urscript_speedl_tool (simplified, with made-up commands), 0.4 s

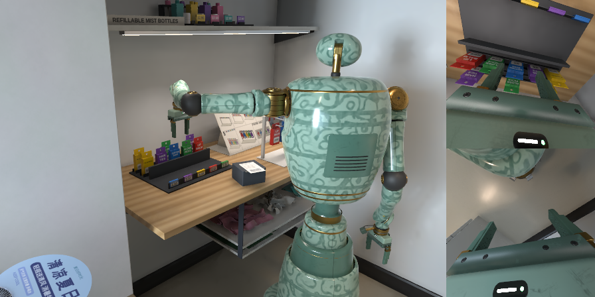R 746 1032 1431, 0 100 0, -27 0 96, 110. L -200 487 1607, -2 100 2, -70 0 -72, 66. Base. Camera 1500, 0 33 94, 100 -1 0

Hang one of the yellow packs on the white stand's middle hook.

right: speedl(in_tool([0.000, 0.000, 0.000, 0.00, 0.00, 0.00]), a=5)
right: rq_move(0)
left: speedl(in_tool([-0.098, 0.247, 0.066, 0.00, 0.04, -0.03]), a=5)
left: rq_move(101)
set_base([0.000, 0.000, 0.000])
